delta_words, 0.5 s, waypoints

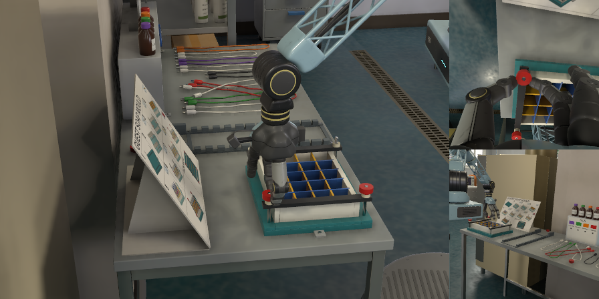R 96 751 1309, 0 100 5, -17 -5 98, 20, tips 0 -24 175, 30 94 177, 0 20 177, -30 94 176. Base. Camera 1736, -1 44 90, 100 2 0

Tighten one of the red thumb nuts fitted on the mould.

R left 4 down 2 ccw 8 close 16t500521491i500500500m500468485r500500500
